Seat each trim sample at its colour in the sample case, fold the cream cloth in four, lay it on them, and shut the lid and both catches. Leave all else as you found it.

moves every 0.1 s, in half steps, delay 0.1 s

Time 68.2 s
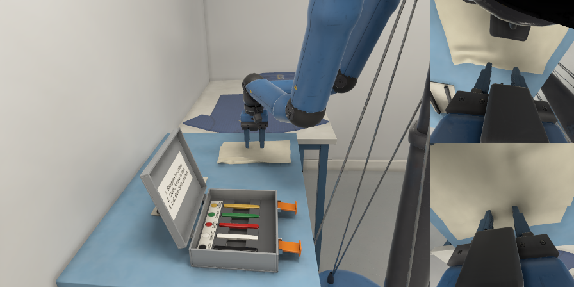C524 R532645560500600500401500513045e603571526 L530631530500600500599500484045e554571454

R501504498500498500490
R501504498498500499490 L499500502
hold
R503504499500500500490
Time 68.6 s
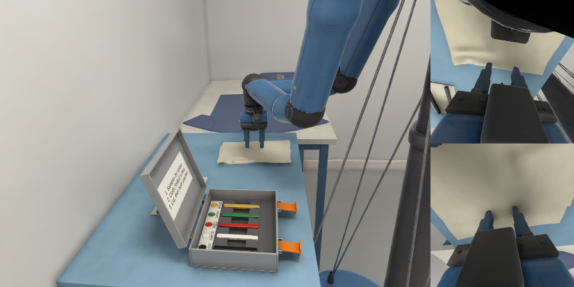C524 R532645560500600500401500513035e603571526 L529631530500600500599500484045e554571454

R503504499500500500490
R503504499500500500490
R503504499500500500490
R502504501498500499490
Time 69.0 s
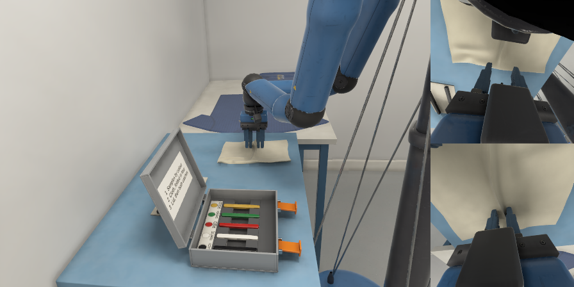C524 R532645560500600500401500513016e603571526 L529631530500600500599500484045e554571454

R500504500498500499492
R500502500500500500495
hold
hold
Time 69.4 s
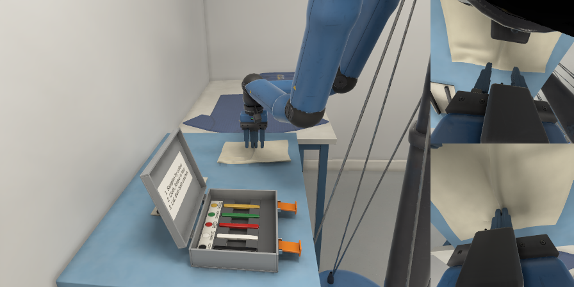C524 R532645560500600500401500512003e603571526 L529631530500600500599500484045e554571454

R504496502
R505490504
R503482508
R501478512
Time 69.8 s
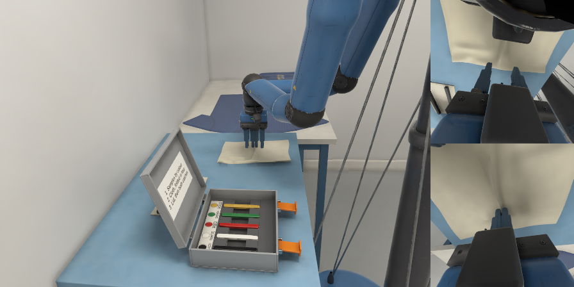C524 R532643560500600500401500512003e604571526 L529631530500600500599500484045e554571454

R502484514
R503496517
R502504519
R502508519
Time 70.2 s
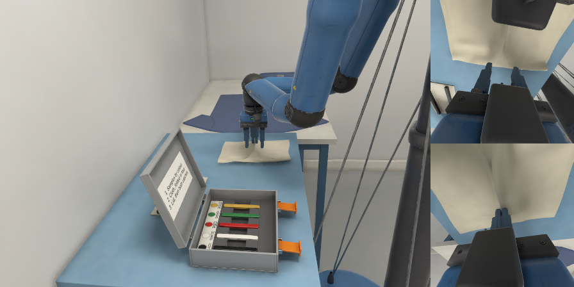C524 R533641564500600500401500512003e603571527 L529631530500600500599500484045e554571454

R502508514
R502506510
hold
hold
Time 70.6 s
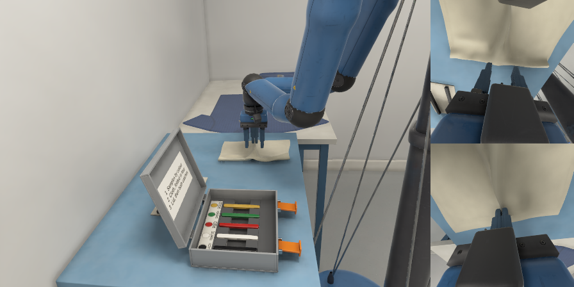C524 R533643567500600500401500512003e602571528 L529631530500600500599500484045e554571454

hold
hold
R501500503
R500502504
R500502509
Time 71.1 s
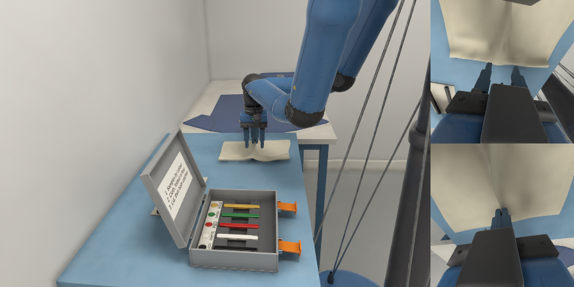C524 R533643567500600500401500512003e602571529 L529631530500600500599500484045e554571454

R501502512
R502502510
R501502507
hold
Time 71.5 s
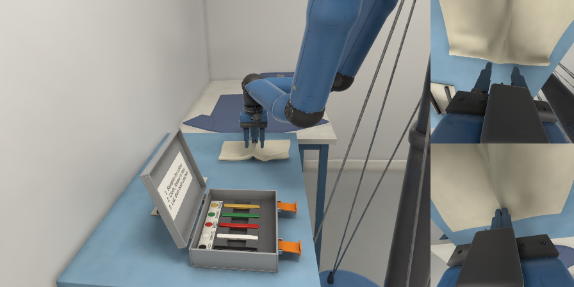C524 R533643569500600500401500513003e602570530 L529631530500600500599500484045e554571454

hold
R500500500
hold
R500500500500500500523
R500498500
hold
R500498500
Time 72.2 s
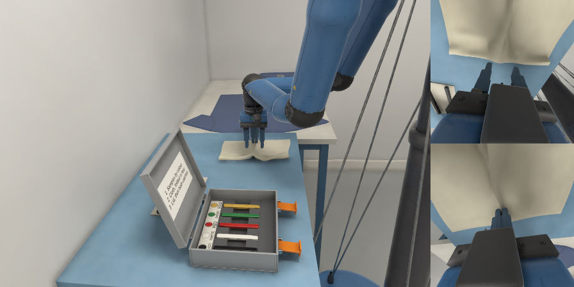C524 R533643569500600500401500513014e601570530 L529631530500600500599500484045e554571454

hold
hold
R500498500500500500519
R501492503
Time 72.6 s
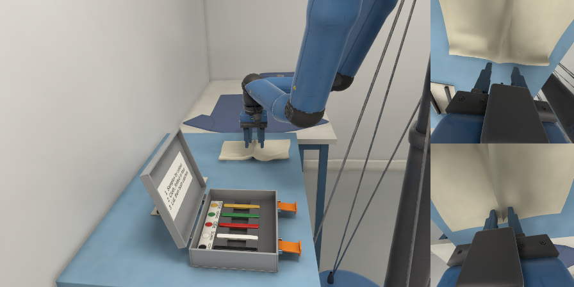C524 R533643569500600500401500513033e602570530 L529631530500600500599500484045e554571454

R501482507
R502470514
R504460520
R504458520
